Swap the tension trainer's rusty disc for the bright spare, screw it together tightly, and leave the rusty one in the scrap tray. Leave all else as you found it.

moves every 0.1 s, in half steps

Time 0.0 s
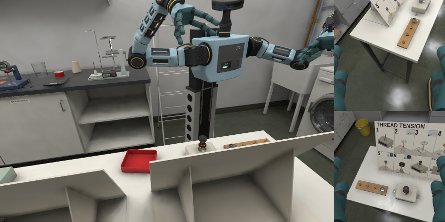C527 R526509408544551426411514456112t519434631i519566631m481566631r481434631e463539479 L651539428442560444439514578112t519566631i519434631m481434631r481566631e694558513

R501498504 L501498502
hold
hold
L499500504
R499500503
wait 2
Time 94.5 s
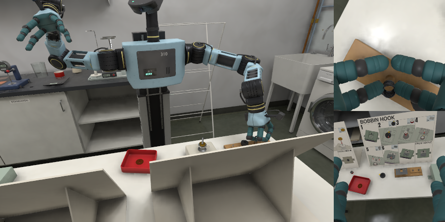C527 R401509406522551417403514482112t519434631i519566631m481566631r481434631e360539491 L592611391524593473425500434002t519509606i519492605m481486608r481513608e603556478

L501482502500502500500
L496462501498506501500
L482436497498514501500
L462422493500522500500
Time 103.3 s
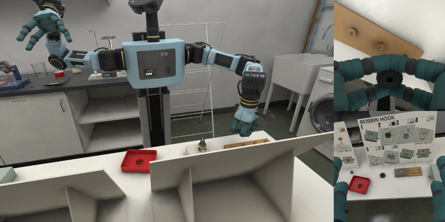C527 R402508406522551417403514482112t519434631i519566631m481566631r481434631e360539491 L569601392500600499429499430000t519503608i519497608m481496608r481504608e595553464

L393456476500382500500m500504497
L387466476502382499500
L384474474500382500500t500497498
L384482474500382500500
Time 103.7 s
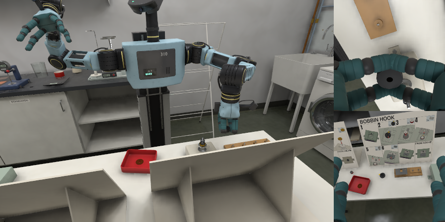C527 R401509406522551417403514482112t519434631i519566631m481566631r481434631e360539491 L550594387501600500495500400000t519503609i519497608m481496608r481504608e586552453

L389492477498380501500i500503498
L401502480498380501500t500498498m500504498r500496498
L432516486498382501500
L465524495499382503500
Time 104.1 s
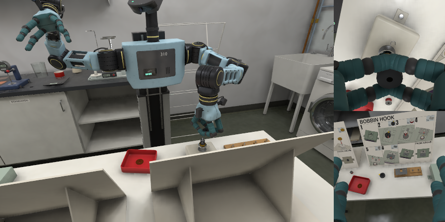C527 R401509406522551417403514482112t519434631i519566631m481566631r481434631e360539491 L533594383501600500557500418000t519503609i519497608m481496608r481504608e573553445

L489520499499382503500
L499510503499384503500
L501502502500402500500
L501500502500426500500
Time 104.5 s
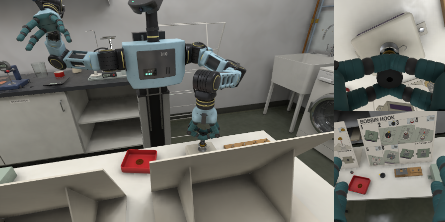C527 R401509406522551417403514482112t519434631i519566631m481566631r481434631e360539491 L530597383500600500599500483000t519503608i519497608m481496609r481504609e572556445

L501498502500456500500
hold
hold
hold
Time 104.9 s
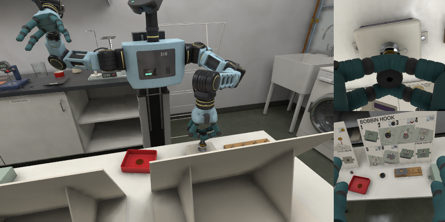C527 R401509406522551417403514482112t519434631i519566631m481566631r481434631e360539491 L530597383500600500600500502000t519503608i519497608m481496609r481504609e572557445

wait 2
L501500504
L503502503
L503506503
L503508501
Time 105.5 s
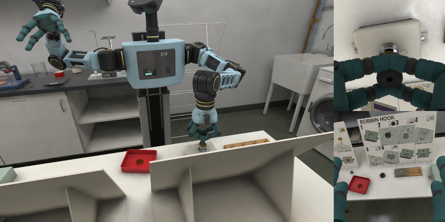C527 R401509406522551417403514482112t519434631i519566631m481566631r481434631e360539491 L530598383500600500600500502000t519503608i519497608m481496609r481504609e572557445

L501510502
L501510502
L501512504
L501510504
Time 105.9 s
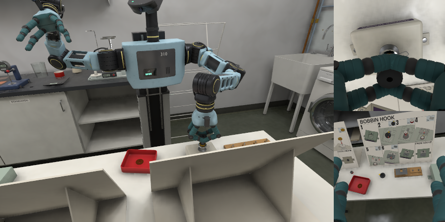C527 R401509406522551417403514482112t519434631i519566631m481566631r481434631e360539491 L530600383500600500600500502000t519503608i519497608m481496609r481504609e572558445

hold
hold
L501502502500522500500
L501502502500550500500
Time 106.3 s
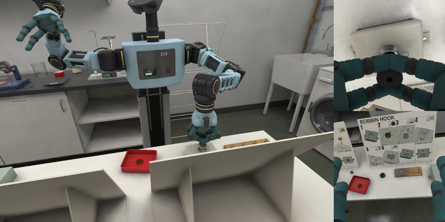C527 R401509406522551417403514482112t519434631i519566631m481566631r481434631e360539491 L530600383500600500600500495000t519504608i519497608m481496609r481504609e572558445

L501502502500584500500t500498499r500497498
L501502504500608500500i500502499
L501502504500622500500m500503498
L501502502500628500500
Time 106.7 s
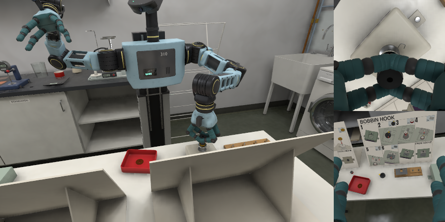C527 R401509406522551417403514482112t519434631i519566631m481566631r481434631e360539491 L530600383500600500576500435000t519503609i519497608m481496609r481504608e572556445

L503502501500628500500
L501502502500628500500
L501502502500628500500
L501502502500628500500
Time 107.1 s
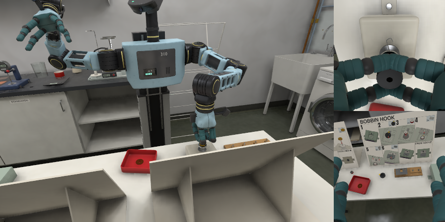C527 R401509406522551417403514482112t519434631i519566631m481566631r481434631e360539491 L530600383500600500517500401000t519503609i519497608m481496609r481504608e573554445

L501502502500628500500
L501502502500628500500
L501502502500630500500
L501502502500630500500
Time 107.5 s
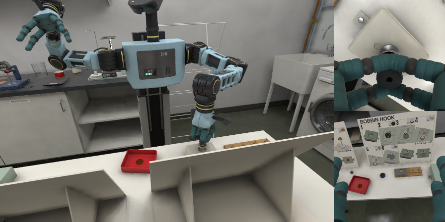C527 R401509406522551417403514482112t519434631i519566631m481566631r481434631e360539491 L530600383500600500433500425000t519503609i519497608m481496609r481504608e574552445

L501502502500628500500
L501502504500628500500
L501502504500628500500
L501502502500630500500
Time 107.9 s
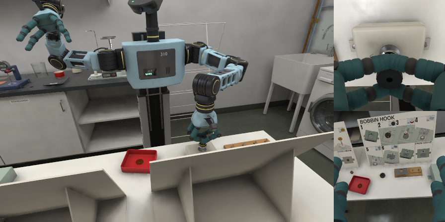C527 R401509406522551417403514482112t519434631i519566631m481566631r481434631e360539491 L530600383500600500400500495000t519503609i519497608m481496609r481504608e574551445

L501502502500628500500
L501502504500628500500
L501502504500628500500
L501504504500630500500
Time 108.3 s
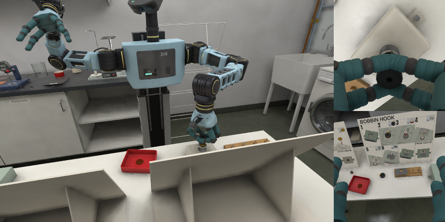C527 R401509406522551417403514482112t519434631i519566631m481566631r481434631e360539491 L530600383500600500420500560000t519503609i519497608m481496609r481504608e574549445

L501502504500630500500
L501502504500628500500
L501502504500628500500
L501504504500624500500t500499499i500502499
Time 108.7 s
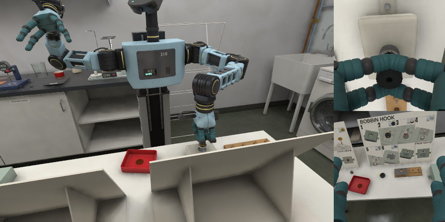C527 R401509406522551417403514482112t519434631i519566631m481566631r481434631e360539491 L530601383500600500487500599000t519503609i519497608m481496609r481504608e575548445

L501504504500608500500t500502500i500499500m500500499r500500499
L501502504502580499500t500506500i500494501m500495500r500505500
L501502502502528499500t500509501i500491502m500491501r500509501
L501502502500474500500t500509501i500491501m500491501r500509501
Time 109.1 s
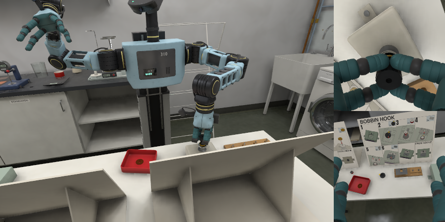C527 R401509406522551417403514482112t519434631i519566631m481566631r481434631e360539491 L530601383500600500538500593000t519508609i519492608m481493608r481507608e574548445

L501500502500424500500i500493501m500492501r500507501
L501498504498394501500t500502500i500497500m500496500r500503500
L503498503498378501500m500499500
L503498501498372501500i500501500
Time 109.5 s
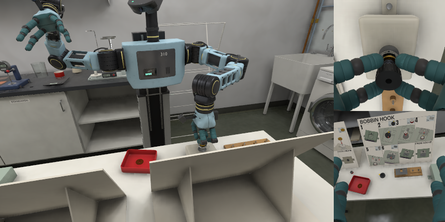C527 R401509406522551417403514482112t519434631i519566631m481566631r481434631e360539491 L530601383500600500472500596011t519514609i519486609m481486609r481514609e575548445

L503500501500370500500m500501500r500499500
L501500502500370500500
L501500504500370500500e496516499
L501498504500370500500
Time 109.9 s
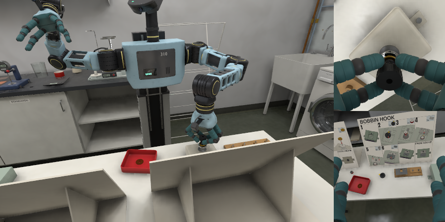C527 R401509406522551417403514482112t519434631i519566631m481566631r481434631e360539491 L530601383500600500411500545010t519513609i519487609m481487609r481513609e574550445

L501498504500372500500
L501498502498372501500
L501498502499372498500
L501498502500370500500
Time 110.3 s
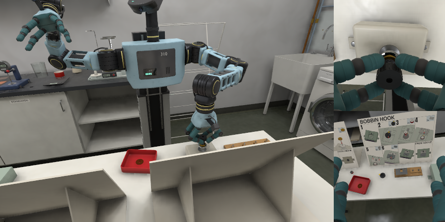C527 R401509406522551417403514482112t519434631i519566631m481566631r481434631e360539491 L530601383500600500403500477010t519513609i519487609m481487609r481513609e574551445

L501500502500370500500
L501500502500370500500
L501500504499372498500
L501498504499372498500
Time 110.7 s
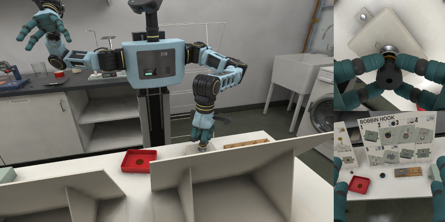C527 R401509406522551417403514482112t519434631i519566631m481566631r481434631e360539491 L530601383500600500458500409010t519513609i519487609m481487609r481513609e573553445

L501498504500370500500
L501498502500370500500
L503500501500370500500
L501500502500372500500
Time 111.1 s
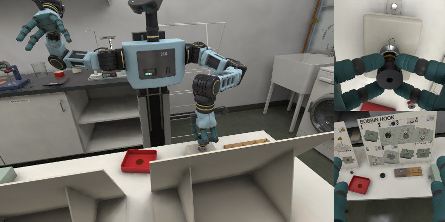C527 R401509406522551417403514482112t519434631i519566631m481566631r481434631e360539491 L530601383500600500537500407010t519513609i519487609m481487609r481513609e573554445

L501500502500372500500
L501498502500370500500
L503498503500370500500
L503498503500370500500
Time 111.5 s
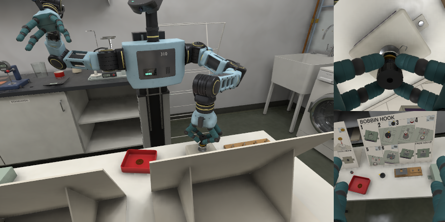C527 R401509406522551417403514482112t519434631i519566631m481566631r481434631e360539491 L530601383500600500593500463010t519513609i519487609m481487609r481513609e573556445

L503498501500372500500
L501500502500374500500t500495500i500505500m500505500r500495500
L501500504500392500500
L501500504500416500500t500495500i500505500m500505500r500495500
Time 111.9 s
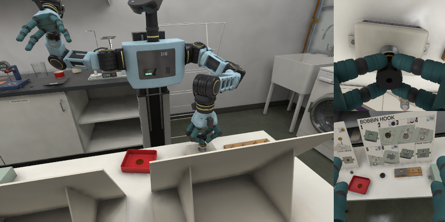C527 R401509406522551417403514482112t519434631i519566631m481566631r481434631e360539491 L530601383500600500596500529004t519510609i519490609m481490609r481510609e572558446

L501498502500452500500t500495500i500505500m500505500r500495500
L501498502500478500500t500499500i500501500m500501500r500499500
Lt500498498i500503498m500503498r500497498
Lt500497497i500505496m500505496r500495496
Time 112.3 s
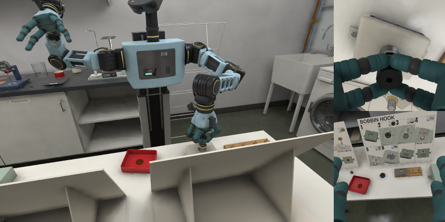C527 R401509406522551417403514482112t519434631i519566631m481566631r481434631e360539491 L530601383500600500587500549000t519507609i519493609m481492609r481507609e572558446

Lr500495497
L501498504500504500500
L501498504500524500500
L501498502500550500500m500503498
L501498502498582501500
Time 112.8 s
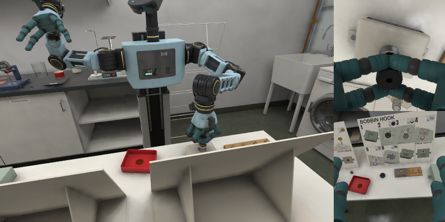C527 R401509406522551417403514482112t519434631i519566631m481566631r481434631e360539491 L530601383500600501591500542000t519506608i519494608m481495608r481505608e572558445

L501498504498608501500
L501498504500624500500t500497499i500505497m500503498r500497498
L501498504500630500500t500497499m500504498r500496497
L501498504500630500500i500505497r500495497
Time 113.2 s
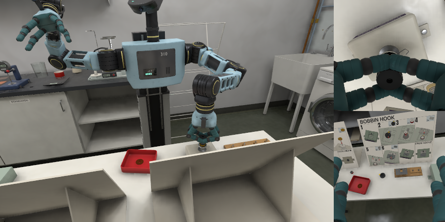C527 R401509406522551417403514482112t519434631i519566631m481566631r481434631e360539491 L530601383500600500594500467000t519504608i519496607m481496607r481504608e573556445

L501498502500630500500t500497498
L501498502500630500500i500505497m500504497
L501498502500630500500
L501498502500630500500r500495497
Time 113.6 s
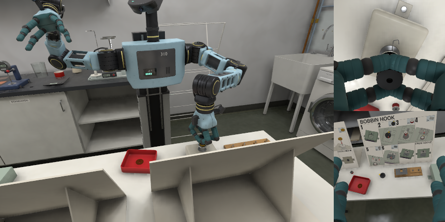C527 R401509406522551417403514482112t519434631i519566631m481566631r481434631e360539491 L530601383500600500541500409000t519504608i519496608m481497607r481504608e573554445

L501498502500630500500
L501498504500630500500
L501498504500630500500
L501498502501630502500
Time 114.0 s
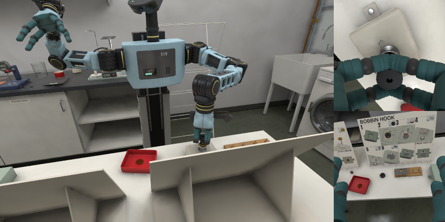C527 R401509406522551417403514482112t519434631i519566631m481566631r481434631e360539491 L530601383501600501462501408000t519504608i519496608m481497607r481504608e574552445

L501498502501630502500
L501498502501630502500
L501498502498630501500
L501498502498630501500
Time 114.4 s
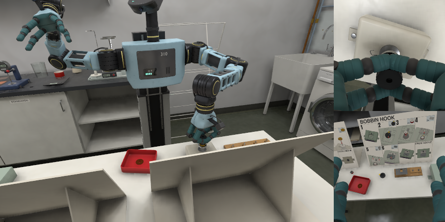C527 R401509406522551417403514482112t519434631i519566631m481566631r481434631e360539491 L530601383500600501411501455000t519504608i519496608m481497607r481503608e574550445

L501498504498630501500
L501498504500630500500
L501500502500630500500
L501498502500630500500
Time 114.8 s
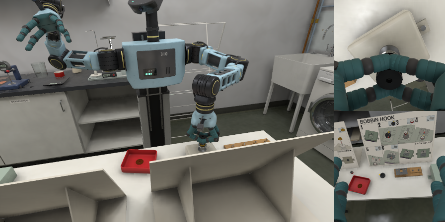C527 R401509406522551417403514482112t519434631i519566631m481566631r481434631e360539491 L530601383500600500406500534000t519504608i519496608m481497607r481503608e574549445

L501498502500630500500
L501498502500630500500t500498499m500504498
L501498504500630500500
L501498504500630500500
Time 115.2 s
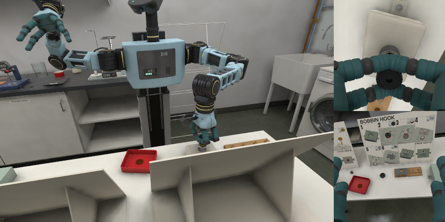C527 R401509406522551417403514482112t519434631i519566631m481566631r481434631e360539491 L530601383500600500460500592000t519504607i519496608m481497607r481503608e575548445

L501500504500626500500i500504497r500496497
L501500502500608500500t500501500i500501498m500500499r500499498
L501498502500580500500t500506501i500495500m500495501r500505500
L501498504500526500500t500509502i500491501m500491502r500509501
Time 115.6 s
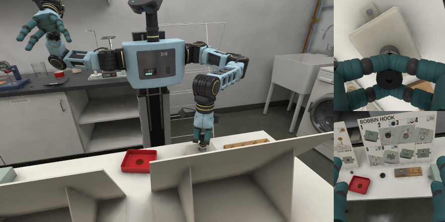C527 R401509406522551417403514482112t519434631i519566631m481566631r481434631e360539491 L530601382500600500537500593000t519505608i519495608m481496608r481505608e575547445

L501498504500474500500t500508501i500491501m500490501r500509501
L501500502500424500500t500505501i500493501m500491501r500508501
L501500502500392500500t500502500i500497500m500495500r500503500e496514499
L503500501500376500500m500499500
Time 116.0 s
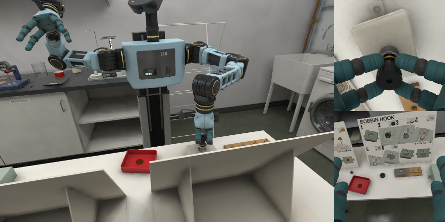C527 R401509406522551417403514482112t519434631i519566631m481566631r481434631e360539491 L530601383500600500503500600011t519513609i519487609m481486609r481514609e574548445

L503500503500372500500m500501500
L503498503500370500500
L501498504500370500500
L501498502500370500500
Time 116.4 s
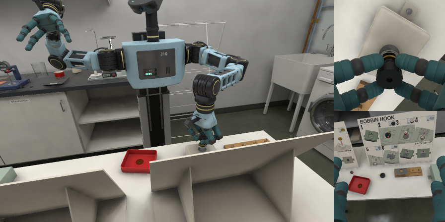C527 R401509406522551417403514482112t519434631i519566631m481566631r481434631e360539491 L530601383500600500430500572011t519513609i519486609m481486609r481514609e574550445

L501500502500370500500
L501500502499372498500
L501500502499372498500
L501498502499372498500
